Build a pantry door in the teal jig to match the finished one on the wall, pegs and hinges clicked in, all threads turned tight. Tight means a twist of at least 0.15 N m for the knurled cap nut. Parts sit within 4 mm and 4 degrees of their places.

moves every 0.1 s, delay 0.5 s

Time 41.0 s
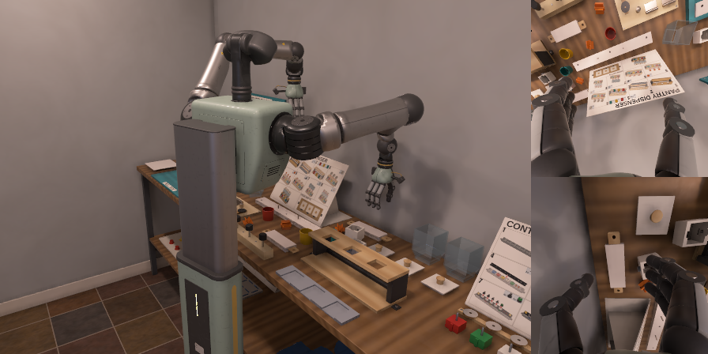C519 R620656636500600500420500440077t500452645i523546647m500546647r477546647e611552569 L534582707500600500484500599126t500576645i523426647m500426647r477426647e463506676

R500535509500501500500
R500536508
R499535506
R499532504
R499529502
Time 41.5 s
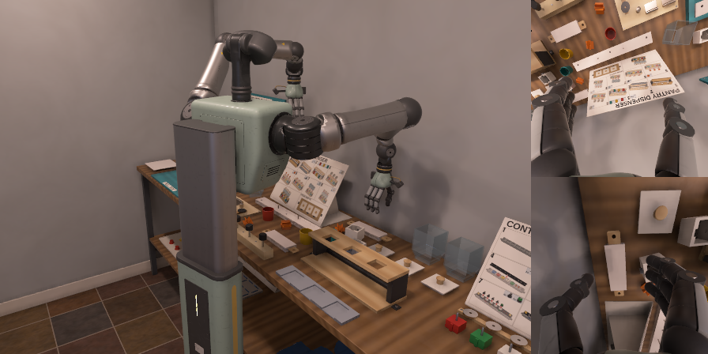C519 R620663638500600500420500441077t500452645i523546647m500546647r477546647e611555571 L534582707500600500484500599126t500576645i523426647m500426647r477426647e463506676

R499525501
R499522499
R499519499
R499516499
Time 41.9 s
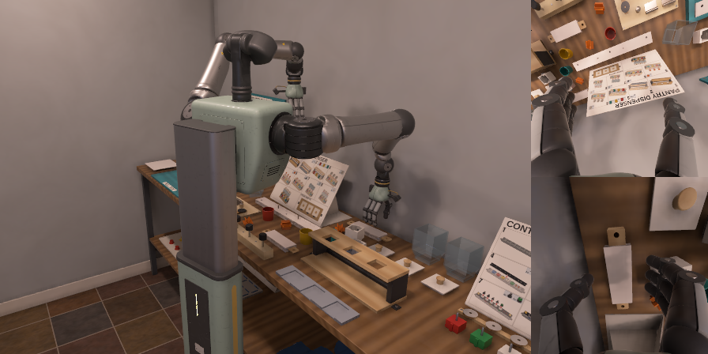C519 R620679641500600500419500441077t500452645i523546647m500546647r477546647e609565578 L534582707500600500484500599126t500576645i523426647m500426647r477426647e463506676

R499508499
R499502499
hold
hold
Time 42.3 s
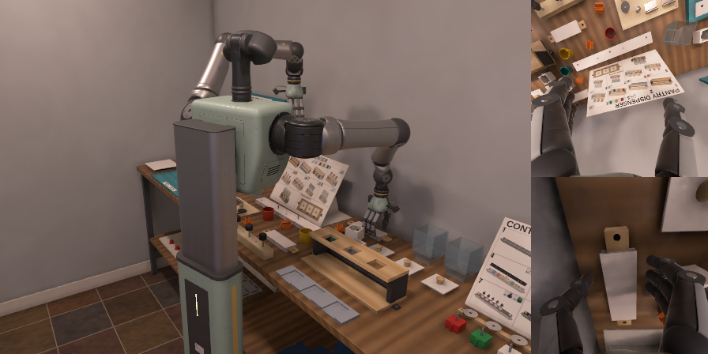C519 R621690641500600500419500441077t500452645i523546647m500546647r477546647e608573581 L534582707500600500484500599126t500576645i523426647m500426647r477426647e463506676

Rt500503500i500497500m500497500r500497500
Rt500505500i500495500m500495500r500495500
hold
Ri500495500m500495500r500495500
Rt500504500i500495500m500495500r500495500
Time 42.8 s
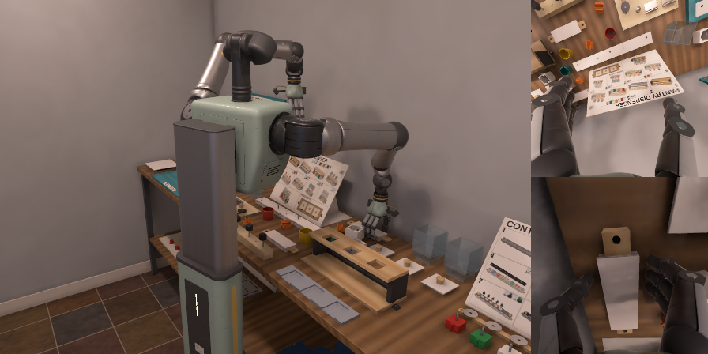C519 R620693642500600500419500441077t500452645i523546647m500546647r477546647e607576582 L534582707500600500484500599126t500576645i523426647m500426647r477426647e463506676

Rt500504500i500495500m500495500r500495500
Rt500504500i500495500m500495500r500495500
Rt500505500i500495500m500495500r500495500
Rt500505500i500495500m500495500r500495500
Rt500505500i500495500m500495500r500495500
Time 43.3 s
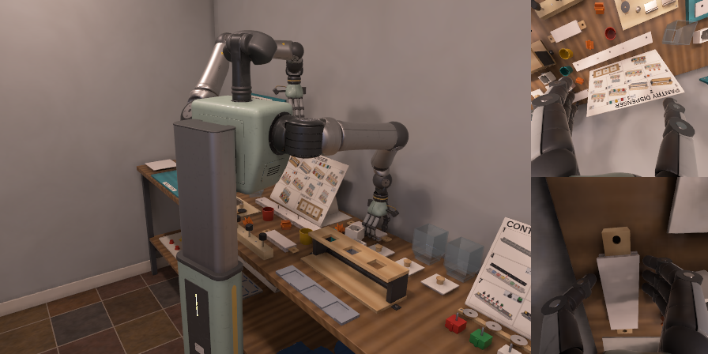C519 R620693642500600500419500441066t500456645i523540647m500540647r477540647e607576582 L534582707500600500484500599126t500576645i523426647m500426647r477426647e463506676

Rt500505500i500495500m500495500r500495500
Rt500500499i500495500m500494500r500499500
Rt500505499i500498500m500498500r500498500
Rt500516496i500494498m500493498r500493498
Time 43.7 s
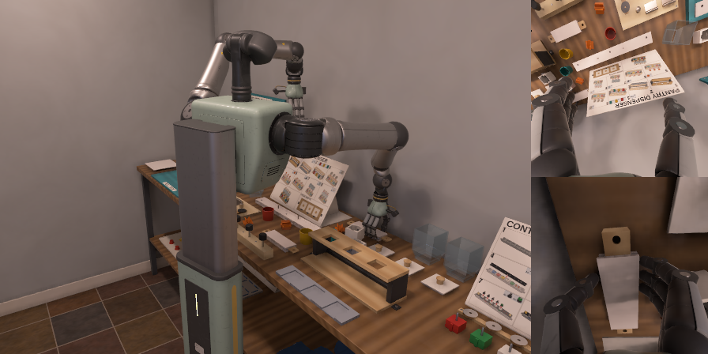C519 R620693642500600500419500441056t500461645i523535647m500535647r477535647e607576582 L534582707500600500484500599126t500576645i523426647m500426647r477426647e463506676

Rt500527493i500489497m500489497r500487497
Rt500529492i500487497m500486497r500486497
R499493499t500529492i500486497m500485497r500485497
R499483499t500528492i500485497e501488502
R499473500
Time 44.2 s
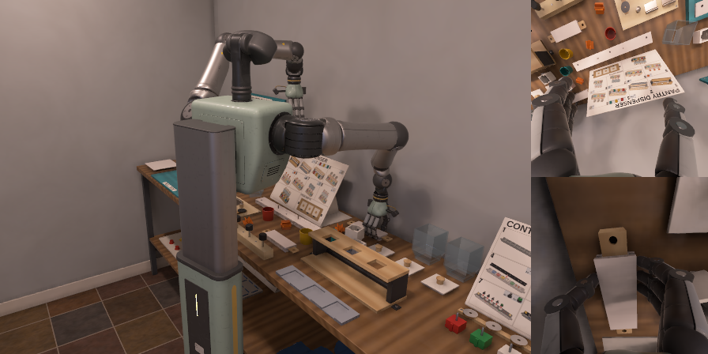C519 R621693642500600500419500441051t500463645i523531647m500532647r477532647e607576582 L534582707500600500484500599126t500576645i523426647m500426647r477426647e463506676

R499466499
R499460499
R499456499
R497462500500503500500
R493473502500507500500
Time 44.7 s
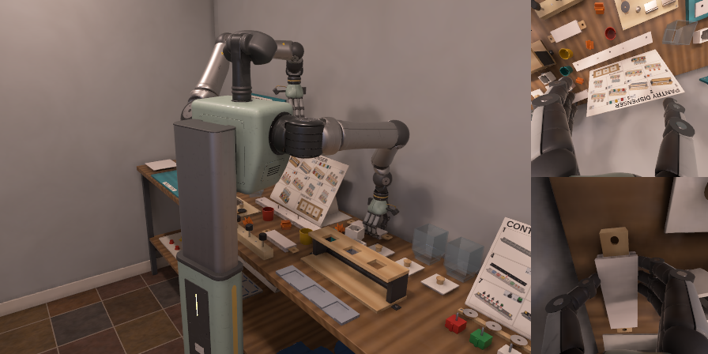C519 R621689642500600500419500441049t500465645i523531646m500531647r477532647e608571581 L534582707500600500484500599126t500576645i523426647m500426647r477426647e463505676

R489483502499511500500
R486489504500515500500
R484493505500518500500
R483495505500519500500
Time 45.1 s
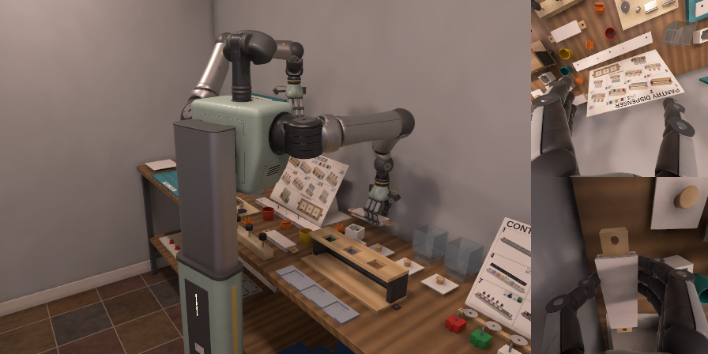C519 R620672642500600500419501442049t500465645i523531646m500531647r477532647e609561577 L534582707500600500484500599126t500576645i523426647m500426647r477426647e463505676

R482497505500518500500
R483498504500518501500
R483498505500518501500
R481498504500519500500e497501507
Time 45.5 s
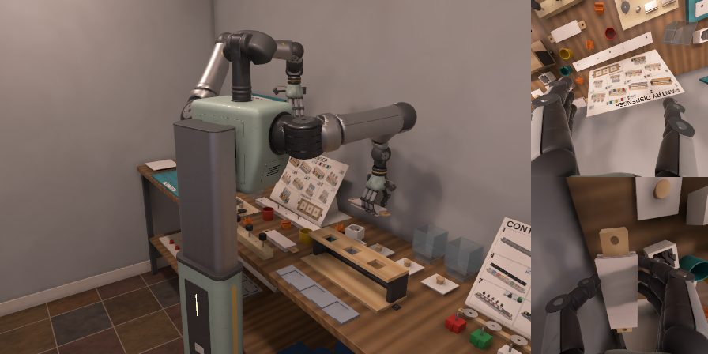C519 R616665643501600500409501458049t500465645i523531646m500531647r477532647e609560577 L534582707500600500484500599126t500576645i523426647m500426647r477426647e463505676

R479498503500519500500
R478498501500518500500
R476498500500518500500
R475497499500519500500
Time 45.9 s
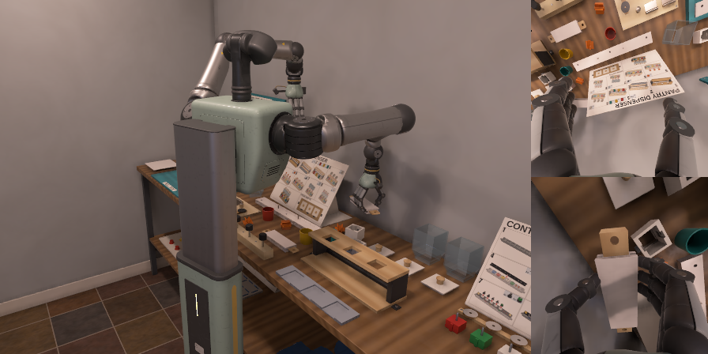C519 R609665645500600500402500481049t500465645i523531646m500531647r477532647e609561578 L534582707500600500484500599126t500576645i523426647m500426647r477426647e463505676

R473497498500519500500
R472497497500519500500e497498506
R471497496500518500500e496492507
R470496495500518500500
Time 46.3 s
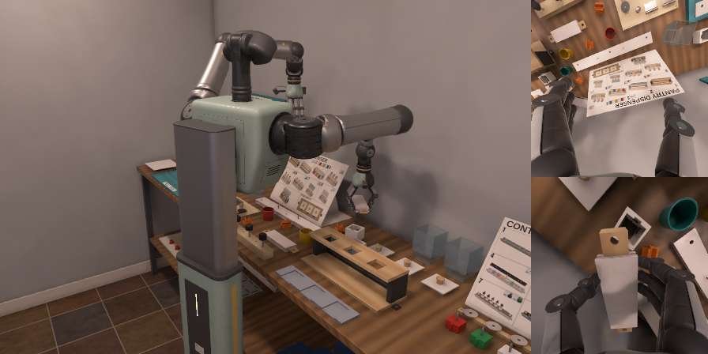C519 R600664647500600500401500513049t500465645i523531646m500531647r477532647e608563580 L534582707500600500484500599126t500576645i523426647m500426647r477426647e463506676

R469496495500518500500e495499509
R467496494500519500500e494495510
R466497493500519500500e494496511
R466497493500519500500e494499511
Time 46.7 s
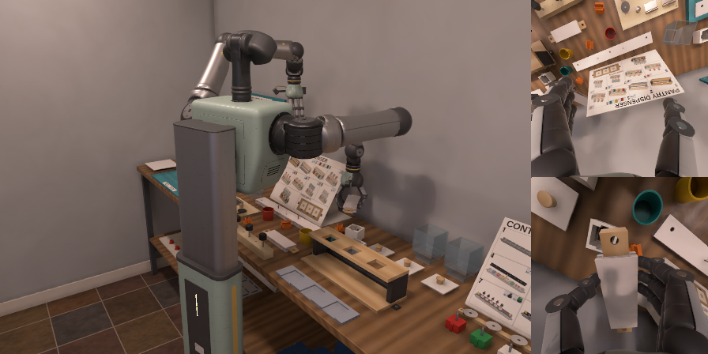C519 R588663647500600500409500541049t500465645i523531646m500531647r477532647e607562582 L534582707500600500484500599126t500576645i523426647m500426647r477426647e463506676

R465496493500519500500e492494513
R464496492500518500500e490493514
R464495491500519500500
R464495490500519500500e490500514
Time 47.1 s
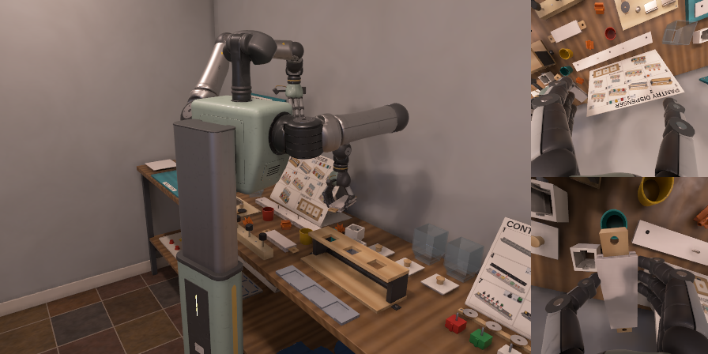C519 R576662645500600500421500561049t500465645i523531646m500531647r477532647e606561585 L534582707500600500484500599126t500576645i523426647m500426647r477426647e463506676

R467495492500517501500e488494515
R473496493500514500500e487492515
R482498495500510500500e491496510
R492499497e496500504
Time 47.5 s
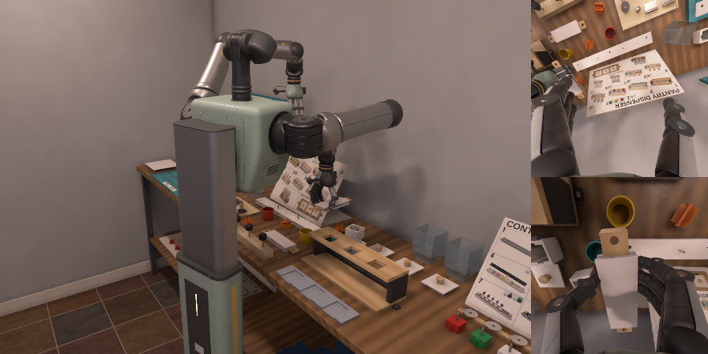C519 R561661642501600500441500581049t500465645i523531646m500531647r477532647e602558590 L534582707500600500484500599126t500576645i523426647m500426647r477426647e463506676

Re500502500
hold
R500499499
hold
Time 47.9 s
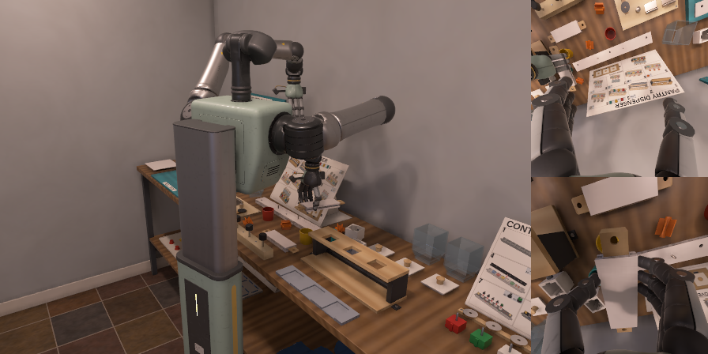C519 R547660639500600500463500593049t500465645i523531646m500531647r477532647e597556596 L534582707500600500484500599126t500576645i523426647m500426647r477426647e463505676

hold
B498505501
B494515504
B489526506
